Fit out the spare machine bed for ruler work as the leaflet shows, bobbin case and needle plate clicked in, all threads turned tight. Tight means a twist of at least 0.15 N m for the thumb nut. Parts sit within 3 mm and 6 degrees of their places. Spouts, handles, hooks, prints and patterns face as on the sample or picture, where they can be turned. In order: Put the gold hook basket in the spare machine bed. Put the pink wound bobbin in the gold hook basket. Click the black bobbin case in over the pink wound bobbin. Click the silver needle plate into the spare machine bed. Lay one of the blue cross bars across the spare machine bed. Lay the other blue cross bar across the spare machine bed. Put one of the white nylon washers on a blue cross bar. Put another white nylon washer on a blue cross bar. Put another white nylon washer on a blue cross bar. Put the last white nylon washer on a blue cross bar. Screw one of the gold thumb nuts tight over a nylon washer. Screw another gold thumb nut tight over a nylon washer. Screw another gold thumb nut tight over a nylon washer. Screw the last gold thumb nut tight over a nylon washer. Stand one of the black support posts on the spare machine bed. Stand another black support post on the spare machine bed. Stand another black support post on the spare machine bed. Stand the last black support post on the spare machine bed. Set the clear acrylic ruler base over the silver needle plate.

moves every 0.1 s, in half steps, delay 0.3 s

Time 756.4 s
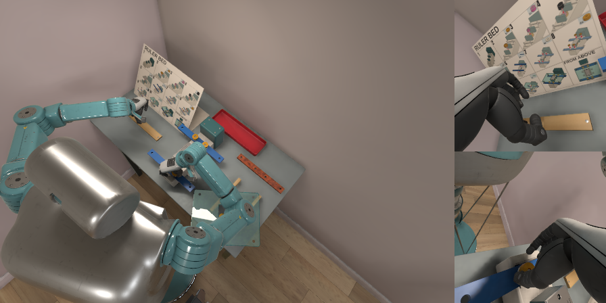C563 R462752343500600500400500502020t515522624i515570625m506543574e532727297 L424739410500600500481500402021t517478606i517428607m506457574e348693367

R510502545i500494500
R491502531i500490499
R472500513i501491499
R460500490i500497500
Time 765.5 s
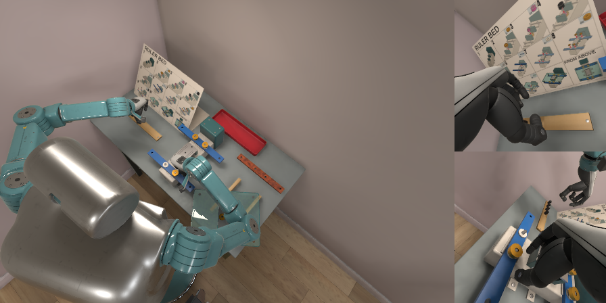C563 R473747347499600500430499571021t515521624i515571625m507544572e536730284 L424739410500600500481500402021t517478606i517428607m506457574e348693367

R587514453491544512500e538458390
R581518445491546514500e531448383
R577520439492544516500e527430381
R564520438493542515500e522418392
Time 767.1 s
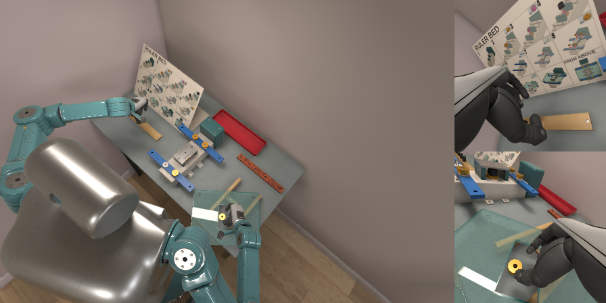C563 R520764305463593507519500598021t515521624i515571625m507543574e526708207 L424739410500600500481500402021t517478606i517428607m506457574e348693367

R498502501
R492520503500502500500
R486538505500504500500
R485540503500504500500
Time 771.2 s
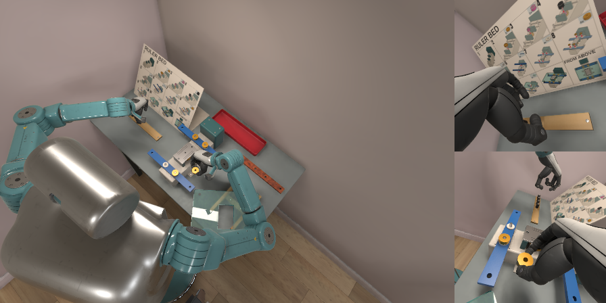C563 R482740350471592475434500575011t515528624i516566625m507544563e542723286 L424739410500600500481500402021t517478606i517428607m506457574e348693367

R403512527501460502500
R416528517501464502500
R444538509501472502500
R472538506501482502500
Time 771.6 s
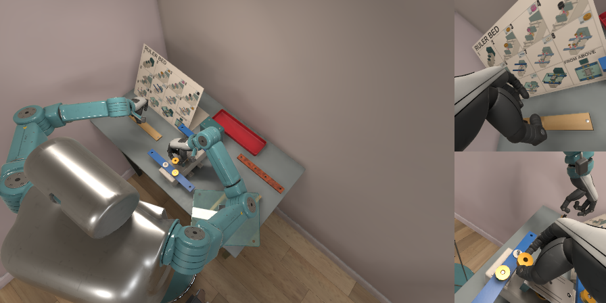C563 R463739357480593468415501553011t515528624i516566625m507544563e531723304 L424739410500600500481500402021t517478606i517428607m506457574e348693367

R491526502500490500500
hold
hold
R500500500
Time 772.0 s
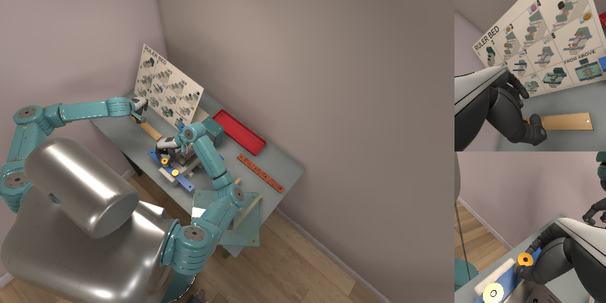C563 R453747358486592464407500536011t515528624i516566625m507544563e520723312 L425739410500600500481500402021t517478606i517428607m506457574e348693367

hold
R500502500
R499506498
R499508498502502499500
R499510498
R500512500
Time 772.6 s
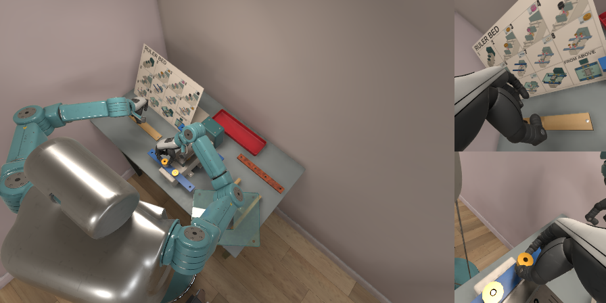C563 R453747358486593465407500536011t515528624i516566625m507544563e520723312 L424739410500600500481500402021t517478606i517428607m506457574e348693367

R500512500
R500512500
R500512500
R500510500
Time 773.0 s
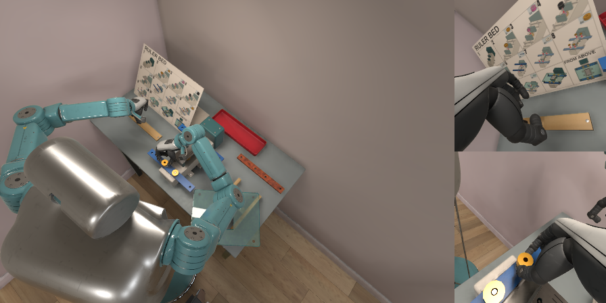C563 R452750358487593465407500537011t515528624i516566625m507544563e520724311 L424739410500600500481500402021t517478606i517428607m506457574e348693367

R500506500
R500500500
hold
hold
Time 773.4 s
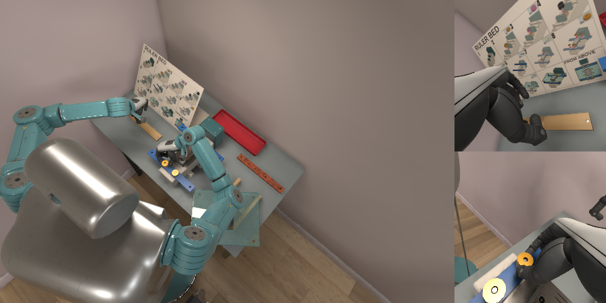C563 R452751358486593465407500537011t516528624i516566625m507544563e519725310 L424739410500600500481500402021t517478606i517428607m506457574e348693367

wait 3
R513500491510500497500t500508498i501491498m500501500
R527500485520500493500t500502499i500497499m500501500
R530504500523500491500t500498500i500499499m500499500
R523508518523500491500t500494501i501496499m500499500
R502508523525500489500t500494501i501493499
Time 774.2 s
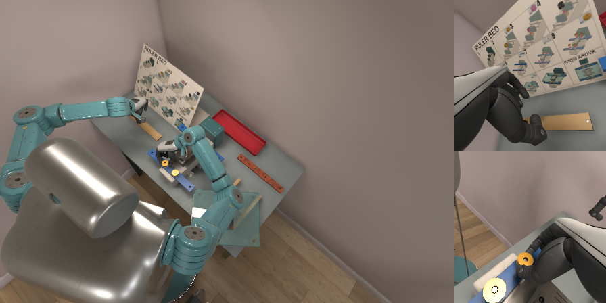C563 R453751358487594468407499537011t515530624i516567626m507544563e520725309 L424739410500600500481500402021t517478606i517428607m506457574e348693367

R479504515523500488500t500495501i501496500
R458496501525500489500m500500501
R451494484523500491500t500498500m500499505
R462496468515500494500m500500506
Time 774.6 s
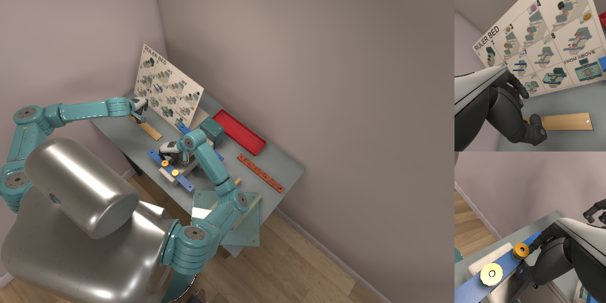C563 R456752361493599485407499537015t515527624i515570625m507544563e524725307 L425739410500600500481500402021t517478606i517428607m506457574e348693367

R476498461m500500506
R498500464t507509500m500500504
R519500476t505512499
R539500496
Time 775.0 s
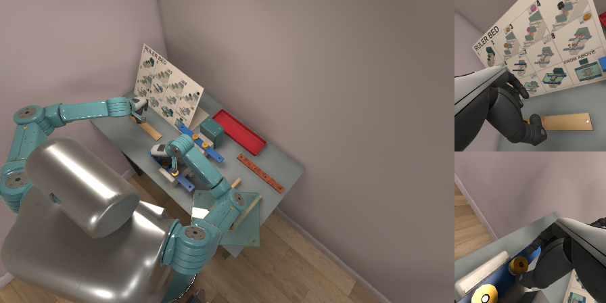C563 R449751359500600500407500537025t510516625i516570626m507543567e521727307 L425739410500600500481500402021t517478606i517428607m506457574e348693367

R547500513t500501500m499500502
R538500529t499498500m499500503
R526502538500500500500i499496499
R503504535i500491498
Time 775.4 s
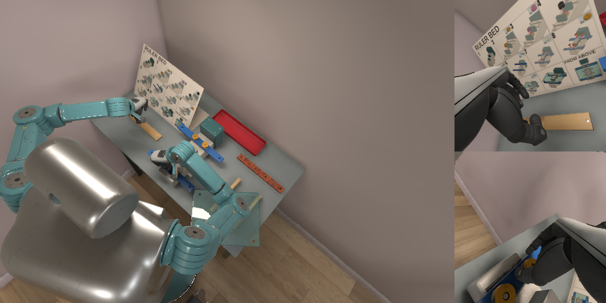C563 R452751354500600500407500537016t516525624i516570626m507543571e525727303 L424739410500600500481500402021t517478606i517428607m506457574e348693367

R479502523i500491498
R458498504i500497499
R453498487i500500501
R464500472
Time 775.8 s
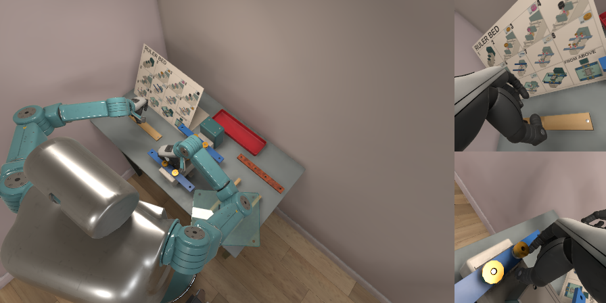C563 R456752361499600500407499536018t516524624i515570625m506543574e525725306 L425739410500600500481500402021t517478606i517428607m506457574e348693367

R477502462
R496502464t505509500
R519502476t504512500
R539502496t502506500
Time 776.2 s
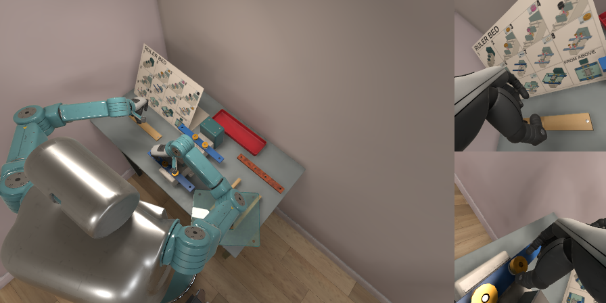C563 R449751359500600500407500537025t511516625i515570626m506543574e522726307 L425739410500600500481500402021t517478606i517428607m506457574e348693367

R547500513t500501500
R538500529t499498500
R526500538
R503502535i500491498
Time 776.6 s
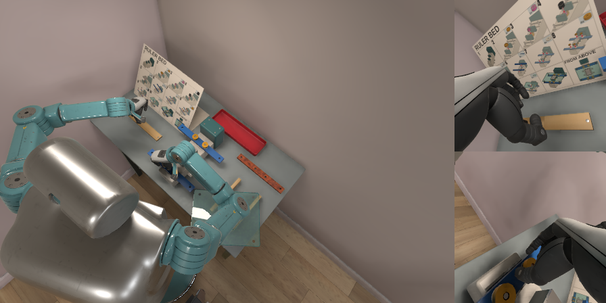C563 R452752354499600500407499536016t516525625i516570626m506543574e525727303 L424739410500600500481500402021t517478606i517428607m506457574e348693367

R478500521i500491498
R458498504i500497499
R453500487i500500501
R464502472i500502501
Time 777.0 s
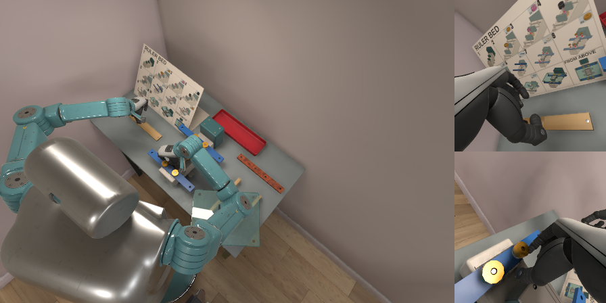C563 R456752361499600500407499536018t515524625i515570625m506543574e525725306 L425739410500600500481500402021t517478606i517428607m506457574e348693367

R477500462
R496500464t506508499
R518502477t506511499
R539502496t503506499
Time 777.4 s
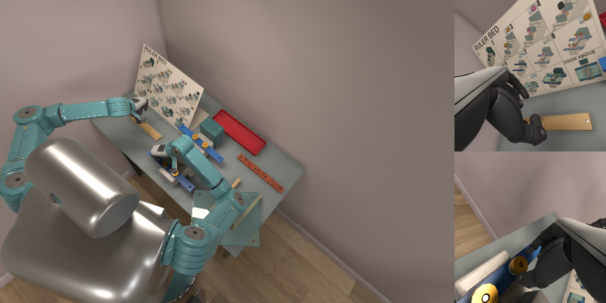C563 R449752358500600500407500536026t510515625i515570626m506543574e522727306 L425739410500600500481500402021t517478606i517428607m506457574e348693367

R548500512t500501500
R537500527
R523502538t498498500i499495499
R503502535t499499500i500490498
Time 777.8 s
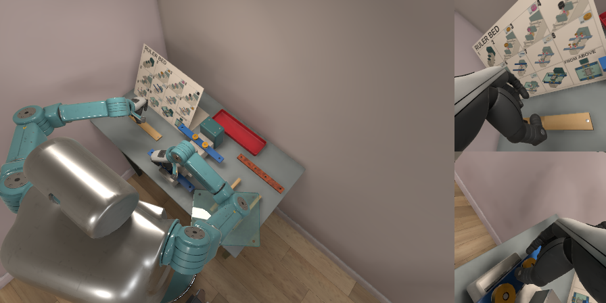C563 R452752354499600500407499536017t517525624i515571626m506543574e525727303 L424739410500600500481500402021t517478606i517428607m506457574e348693367

R479500523i500491498
R458498504i500497499
R452500485i500500501
R464500472i500501501
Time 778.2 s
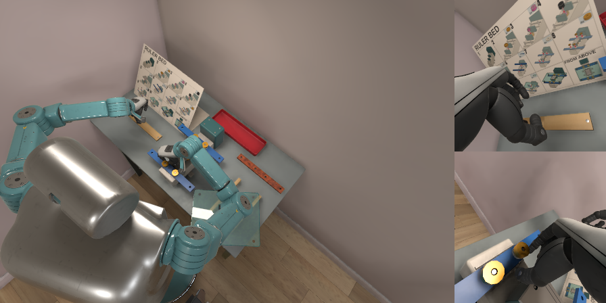C563 R456752361499600500407499536018t515524624i515570625m506543574e525725306 L425739410500600500481500402021t517478606i517428607m506457574e348693367

R477500462i500501501
R496502464t505509500
R514502475t505511500
R519500489t502506500
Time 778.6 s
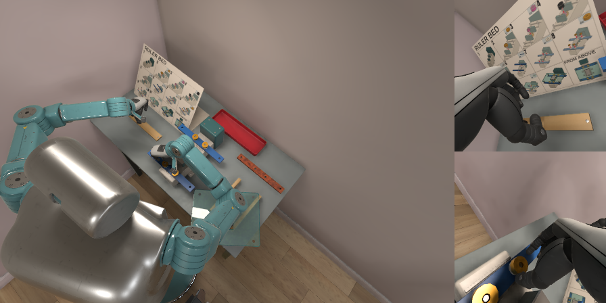C563 R449752359500600500407500537025t511516625i515570625m506543574e522726307 L425739410500600500481500402021t517478606i517428607m506457574e348693367

Rt500501500
Rt499498500
hold
hold
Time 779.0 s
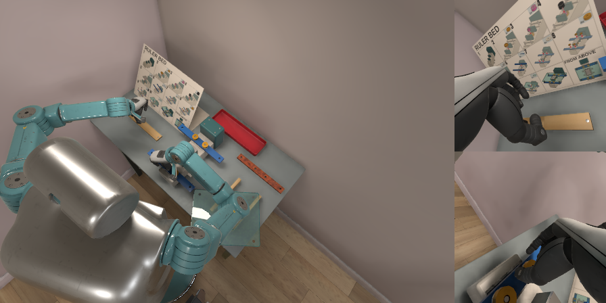C563 R450752354499600500407499536016t516525625i515571626m506543574e525727303 L424739410500600500481500402021t517478606i517428607m506457574e348693367

R523500508499498498500
R541502519
R540502530
R526502538i500495499
